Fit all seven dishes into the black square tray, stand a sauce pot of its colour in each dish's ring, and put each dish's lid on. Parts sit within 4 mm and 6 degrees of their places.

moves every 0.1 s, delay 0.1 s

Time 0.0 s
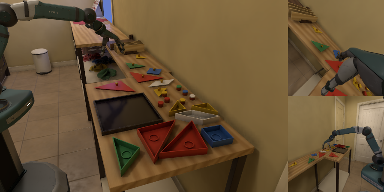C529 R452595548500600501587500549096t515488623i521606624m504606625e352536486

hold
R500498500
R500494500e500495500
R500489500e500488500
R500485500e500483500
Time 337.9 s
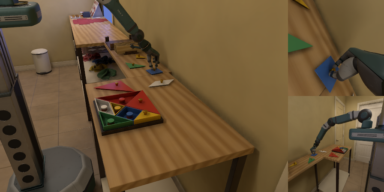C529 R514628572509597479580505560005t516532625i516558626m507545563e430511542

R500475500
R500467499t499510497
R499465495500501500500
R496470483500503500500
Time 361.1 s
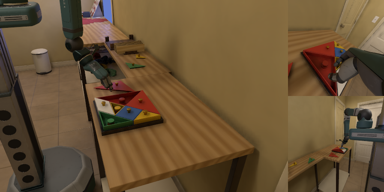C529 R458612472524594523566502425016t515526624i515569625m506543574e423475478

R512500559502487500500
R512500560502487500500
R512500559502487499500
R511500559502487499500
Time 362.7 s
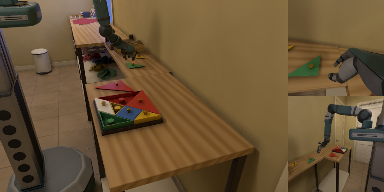C529 R475612573501592540599505487016t515525624i515569625m506543574e427478543

R509503551502493500500
R508508542501495500500
R504515524501497500500
R501518509
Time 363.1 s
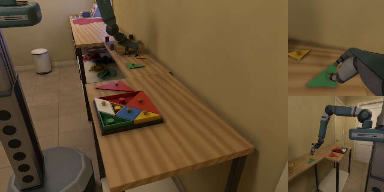C529 R479615594496591542600506497016t515526624i515569625m506543574e424484553

R500511501
hold
R499501499
hold
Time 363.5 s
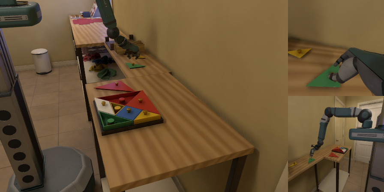C529 R479619594496591542600505497016t515526624i515569625m506543574e424489554

hold
hold
R500510499
R500520498
R501522498
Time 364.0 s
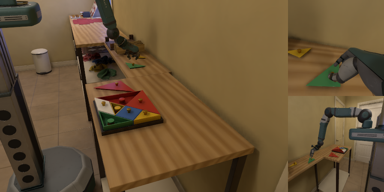C529 R479621594496591542600505497016t515526624i515569625m506543574e424491555

R501517499
R500510499
hold
hold
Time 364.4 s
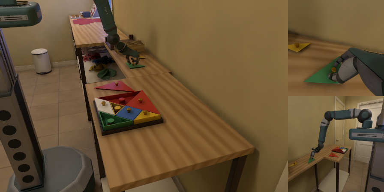C529 R479628594496591542600505497016t515526624i515569625m506543574e425498555

hold
Rt500505500i500496500
hold
Ri500495500
Rt500504500i500495500
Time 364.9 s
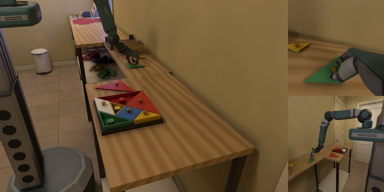C529 R479628594497591542600505497010t515529624i515566625m506543574e425498555

Rt500504500i500495500
Ri500495500
Rt499500500i500499500
Rt500504499i501495499
Rt500508497i501492497m500500497
Rt501509497i501491497
Rt501510497i501491497m501500497
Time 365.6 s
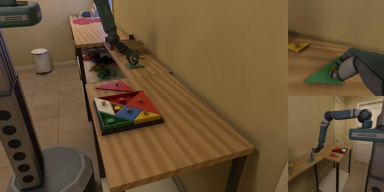C529 R479628594497591542600505497004t515533624i516560625m506544571e425498555

Rm500500497
Rm500500497
Rm500500497
hold
R500499501497497500500m500500497
R501499502492491499500
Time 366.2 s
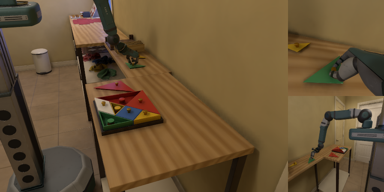C529 R479628594496591540600505499004t515533624i516560625m506544567e425498555

R501499503487485499500
R500499503484480498500m500500497
R500499504482476497500
R500499504482473495500
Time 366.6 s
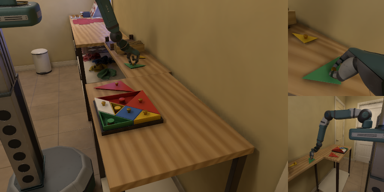C529 R479628594491598520598504522004t516533624i516560625m506544564e424497555

R499499504483472493500m500501499
R499499504484472492500
R498500504485472490500
R497501503486472488500
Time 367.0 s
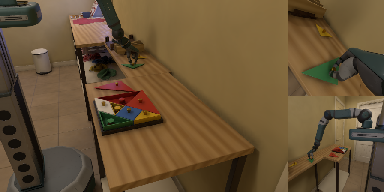C529 R479628595503599490577504563005t516533624i516560625m506545563e423496558

R496501502487473487500
R496501501489476486500
R497501501491480488500
R497501501493485490500
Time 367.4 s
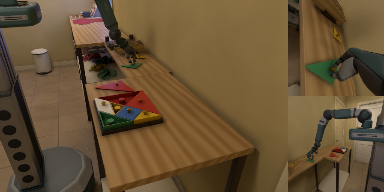C529 R478628595526594479553504585005t516533624i516560625m506545563e422496560

R498500501496491494500
hold
hold
R501500499500500500500
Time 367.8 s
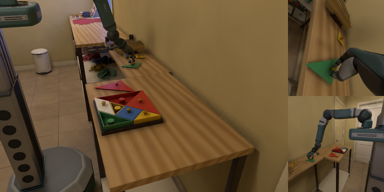C529 R478628595535591478544505590005t516533624i516560625m506545563e421496561

hold
hold
Rt500505499i501495499
Rt501500500i500499500
Rt500498500i500502500
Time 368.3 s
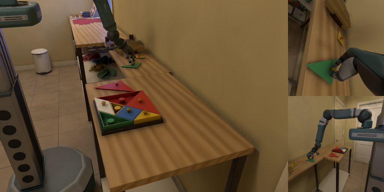C529 R478628595535591478544505590005t516533624i516560625m506545563e421496560

Rt500496500i500504500
Rt499494500i499507500m500500502
Rm500497504
Ri500503500m500500505
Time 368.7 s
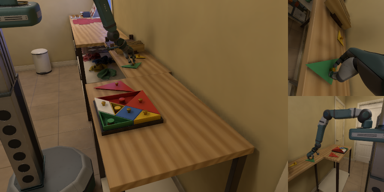C529 R478628595535591477544505590013t516528624i515566626m506545564e421496560

Ri500501500m500500504
Rm500502505
Rm500500506
hold
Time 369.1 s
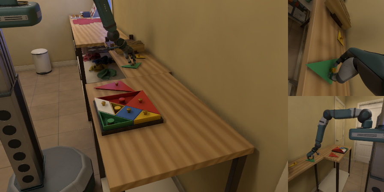C529 R478628595535591477544505590015t516526624i515568626m507544569e421496560

Rm500499503
hold
hold
R500500500503504502500
R501500499505509505500
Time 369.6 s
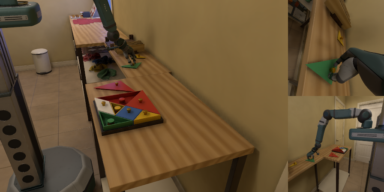C529 R478628595535591478544505589015t516526624i515568626m507543574e421496560

R502499499506511506500
R502499499506511506500
R502499499506511506500
R502499499506511506500
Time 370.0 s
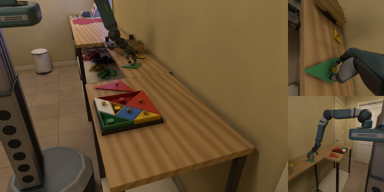C529 R478628595523596481558502581015t516526624i515568626m507543574e422496559

R502499499506511505500
R502500499507511505500
R502500499506511505500
R502500499506511506500
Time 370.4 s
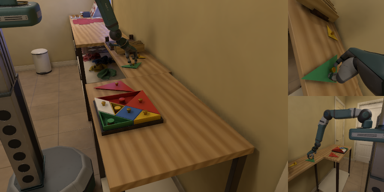C529 R479628595514598487570500572015t516526624i515568626m507543574e423496558

R501499499506512506500
R501499498506511505500
R502500498506511505500
R501500499506511505500
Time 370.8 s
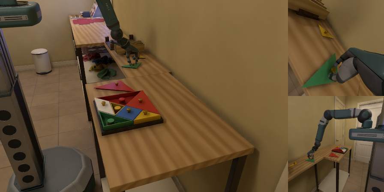C529 R479628595503600495581501559015t516526624i515568626m507543574e423496557

R501500499506511505500
R502500498506512505500
R502500498506512505500
R501500499505510505500
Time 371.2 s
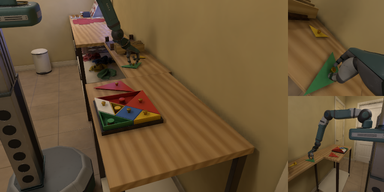C529 R479628594494600505591503541015t516526624i515568626m507543574e424496556

R501500499503506503500
hold
hold
hold
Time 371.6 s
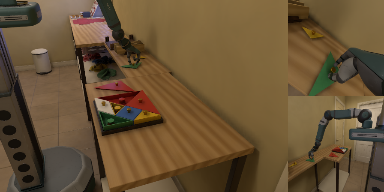C529 R480628594491599509594505535015t516526624i515568626m507543574e424496556

Rt499505500i500494500
hold
Ri501494500
Rt500504500i501494500
Rt500504500i500494500
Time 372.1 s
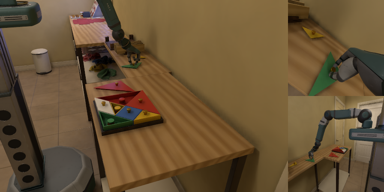C529 R480628594491599509594505535008t515530624i516562626m507543574e424496556

Rt500502500
Rt501503499i501495498
Rt501507498i501492497m500500497
Rt501510497i501491497
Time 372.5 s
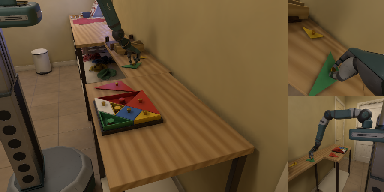C529 R480628594491599509594505535006t515531625i516559626m507543573e424496556

Rt501511497i502491497m500500497
Rm500500497
Rm500500497
Ri501491497m500500497
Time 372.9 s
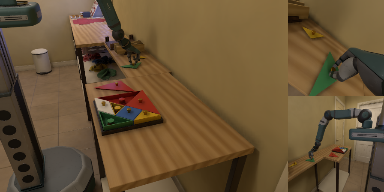C529 R480628594491599509594505535005t515532624i516559626m507543570e424496556

hold
Rm500500497
R500492500
R500479500
R500469500m500500497
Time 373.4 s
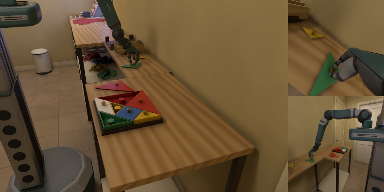C529 R480627594491599509594505535005t515532624i516559625m507544566e424495556

R499464499
R499466489499501501500
R498473473499503501500m500501499
R496483460499505500500
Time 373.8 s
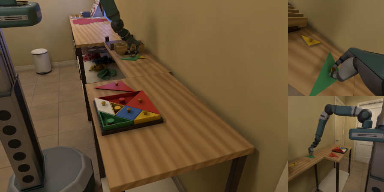C529 R479613592491599509594505534005t515532624i516559625m507544563e422481554

R495493451498506500500
R495499446497506501500
R495501445497507501500
R496501445498508500500
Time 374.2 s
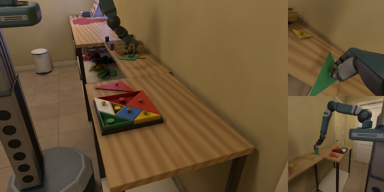C529 R477608569492599507597506524005t515532624i516559625m507545563e425472541

R496500444498508500500
R495500444498508501500
R495500444498508501500
R496500444498509501500
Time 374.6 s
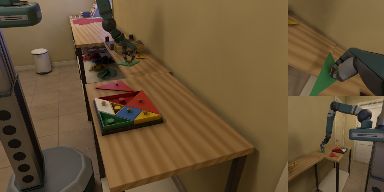C529 R476608549492600506599507514005t515532624i516559625m507545563e427470532

R496500444498509501500
R495500443498509501500
R495500443498510501500
R495500443498510501500
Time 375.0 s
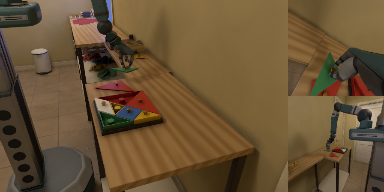C529 R474608525492600504600508499005t515532624i516559625m507545563e428468518

R496500443498510501500
R495500443498510501500
R495500443498509501500
R495500443498509501500
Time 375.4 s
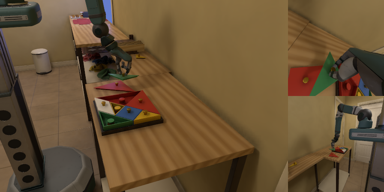C529 R472608498491600503598510482005t515532624i516559625m507545563e427468499

R495500443498510501500
R494500443498509502500
R494500443498509502500
R494500444499509501500
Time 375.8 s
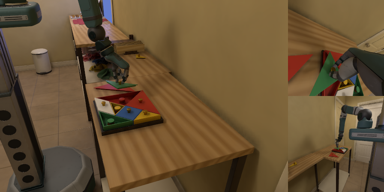C529 R470609474489599502594511468005t515532624i516559625m507545563e423469485

R494500444499509501500
R494500444499508502500
R494500444498507502500
R494500445498507501500
